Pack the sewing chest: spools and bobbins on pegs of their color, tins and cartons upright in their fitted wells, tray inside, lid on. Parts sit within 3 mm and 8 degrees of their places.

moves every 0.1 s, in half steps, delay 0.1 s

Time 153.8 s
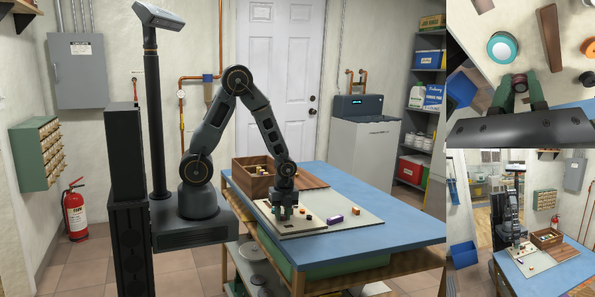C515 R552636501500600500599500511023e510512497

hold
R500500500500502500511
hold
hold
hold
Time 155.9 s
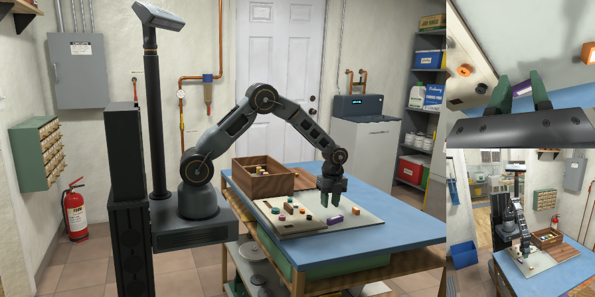C515 R603629513499600500599501513030e536533503

R596508521500498498500
R580508519
R556510513
R533512508
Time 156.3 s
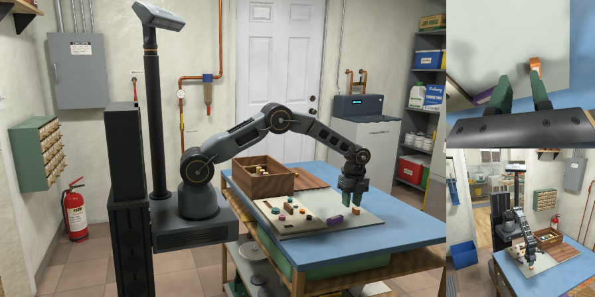C515 R621631516499600500599501515030e544546504

R514510503
R504506501
R502504500
hold
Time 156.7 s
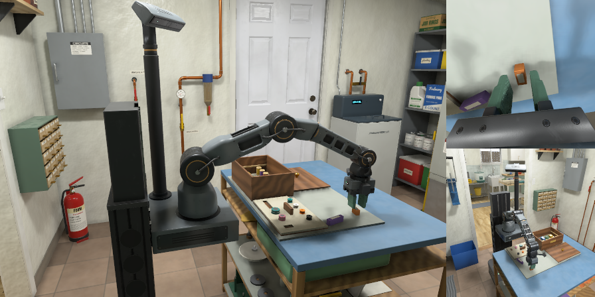C515 R625633517500600500599500515030e547552505

hold
hold
R500506500500498500500
R500514500
R498518500
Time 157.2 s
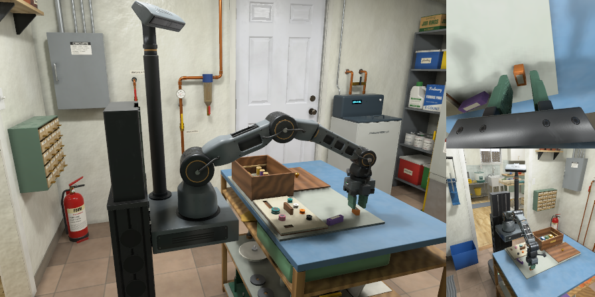C515 R625634518500600500599500515030e547552505

R498518500
R500512500
R500508500
hold
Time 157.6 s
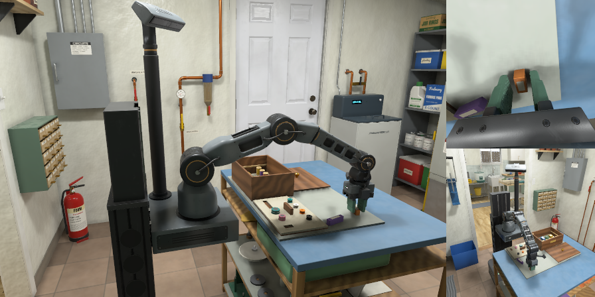C515 R625637518500600500599500516030e548554505

hold
R500500500500500500470
hold
hold
hold
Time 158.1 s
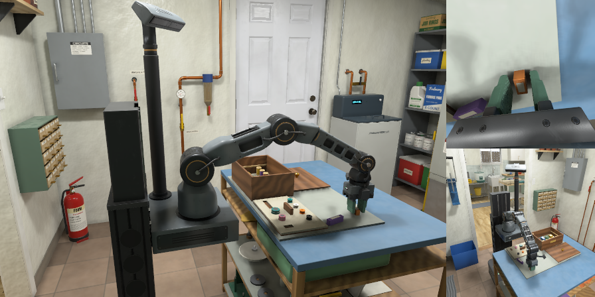C515 R625638517500600500599500516029e548554505

hold
hold
R500496500
R495478497500502500500
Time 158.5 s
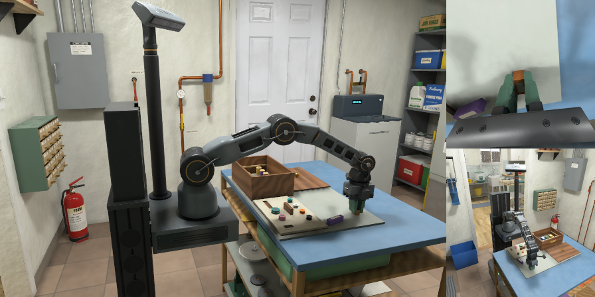C515 R625638517500600500599500516015e548554505

R487458495500506500500
R470456487500516500500
R455466481500528500500
R446476477500534500500
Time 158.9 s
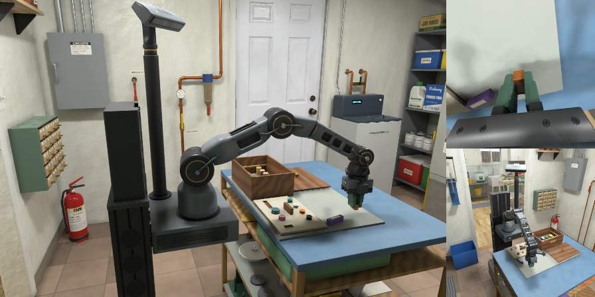C515 R622631516500600500600500509015e545546504

R444484474500534502500
R442492474500534502500
R442496476500534500500
R440498476500534500500
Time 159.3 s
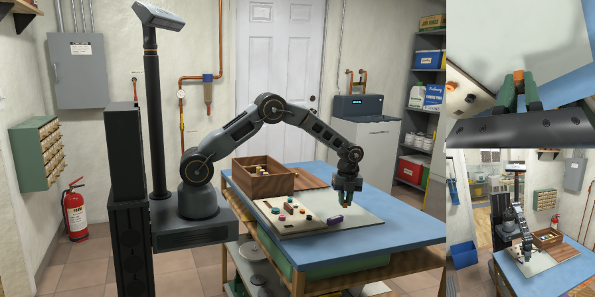C515 R608627510500600500598500480015e534531501

R440500476500534502500
R442500474500536502500
R442500476500536500500
R442502476500534500500
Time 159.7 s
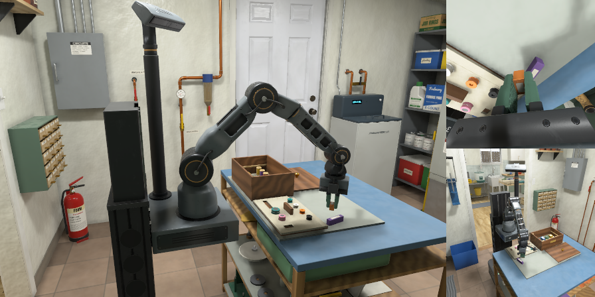C515 R596627505500600500590500457015e529525499

R442502476500534500500
R442500474500534502500
R442500476500534502500
R442500476500534500500
